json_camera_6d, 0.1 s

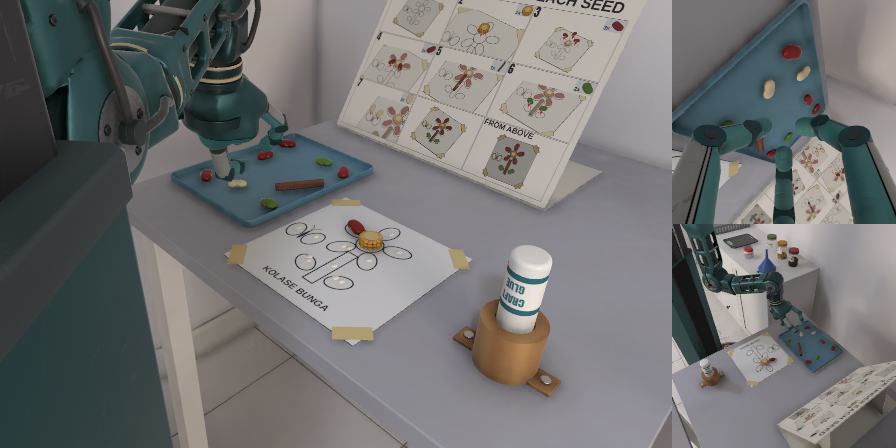R -118 -102 720, 9 28 96, 28 -93 24, 28, tips 0 -23 152, 19 11 152, -20 11 152. Base. Camera 366, 3 -85 -52
{"arm": {"position": [-0.118, -0.102, 0.720], "rotation": [-0.956, -0.245, 0.161, 0.279, -0.929, 0.244], "gripper": 0.028, "thumb": [0.000, -0.023, 0.152], "index": [0.019, 0.011, 0.152], "middle": [-0.020, 0.011, 0.152]}, "base": [0.000, 0.000, 0.000]}

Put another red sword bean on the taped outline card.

{"arm": {"position": [-0.133, -0.105, 0.727], "rotation": [-0.897, -0.400, 0.185, 0.438, -0.861, 0.260], "gripper": 0.029, "thumb": [0.000, -0.022, 0.152], "index": [0.019, 0.012, 0.152], "middle": [-0.019, 0.011, 0.152]}, "base": [0.000, 0.000, 0.000]}
